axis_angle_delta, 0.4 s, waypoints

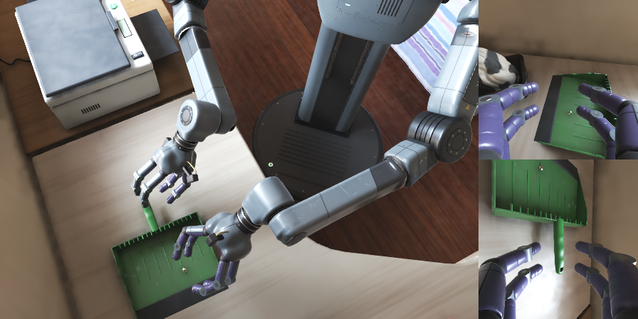R 640 -400 835, 60 -31 -74, 55 -51 66, 60, tips 22 -40 176, 22 40 176, -22 40 176, -22 -39 176. L 801 -222 893, 63 -49 -60, -61 -79 0, 68, tips 22 43 172, 22 -44 172, -22 -44 172, -22 44 172. Camera 934 -67 1860, -41 -13 -90, -32 95 1

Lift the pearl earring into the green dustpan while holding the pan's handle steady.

right position: -4.7 2.4 4.9; rotation: -0.19 0.78 -0.60 0.2; gripper: 7.2; thumb: 0.0 -0.6 0.0; index: 0.0 0.6 0.0; middle: 0.0 0.6 0.0; ring: 0.0 -0.7 0.0
left position: 0.0 0.1 0.2; gripper: 6.8; thumb: 0.0 0.0 0.1; index: 0.0 0.0 0.1; middle: 0.0 0.0 0.1; ring: 0.0 0.0 0.1
